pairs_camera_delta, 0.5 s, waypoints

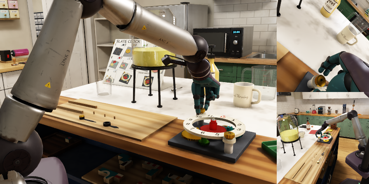R 211 54 904, 3 97 23, 53 -21 82, 37, tips 15 20 124, 23 72 126, 6 73 125, -10 40 66, -21 39 60. Base. Camera 359, -3 -97 -25

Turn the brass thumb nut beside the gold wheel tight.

position x=+1 y=-3 z=+1 rotation rx=-1.3 ry=-67.3 rz=-16.7 grip=-1 thumb thumb_x=+0 thumb_y=+0 thumb_z=+0 index index_x=+0 index_y=+0 index_z=+0 middle middle_x=+0 middle_y=+0 middle_z=+0 ring ring_x=+0 ring_y=+0 ring_z=+0 little little_x=+0 little_y=+0 little_z=+0 | base forward=+0 left=+0 turn_left=+0.0
